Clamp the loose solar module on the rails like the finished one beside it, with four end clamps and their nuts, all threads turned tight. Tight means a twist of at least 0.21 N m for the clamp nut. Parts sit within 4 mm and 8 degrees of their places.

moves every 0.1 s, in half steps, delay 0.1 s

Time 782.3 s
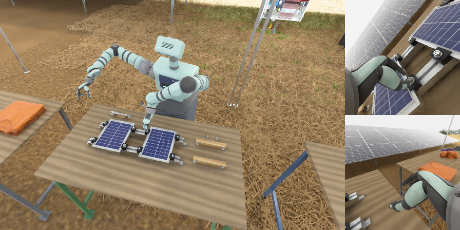C544 R350693488523572434405500468034t513507605i513571605m505536562e388652594 L462718441498600494525506597010t513477604i513445605m505464562e525631445

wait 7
L502496501
L502496501502498501500
L502496501500486500500
L502496501500470500500
L502498501500444500500
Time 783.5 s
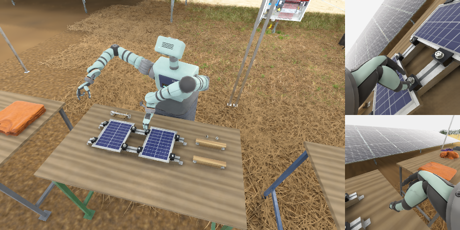C544 R350693488522572434405500468034t513507605i513571605m505536562e388652594 L462718441499600494517506598012t513478604i513444605m505464563e524631446

L502498501500424500500
L503496504500432500500
L504496502500454500500
L504498500500476500500
hold
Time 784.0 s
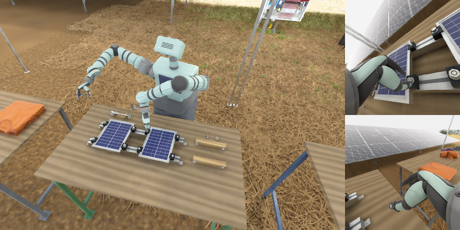C544 R350693488523572434405500468034t513507605i513571605m505536562e388652594 L462718442501600495465505594012t513478604i513444605m505464563e514634451

hold
hold
hold
L502504501500502500500
L504512502500504500500
L504514500498506499500
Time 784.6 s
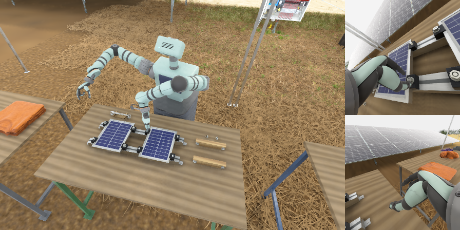C544 R350693488523572434405500468034t513507605i513571605m505536562e388652594 L462719442502600495464505593012t513478604i513444605m505464563e513635451

L504512500
L504506502500502500500
hold
hold
Lt500497500i500502500
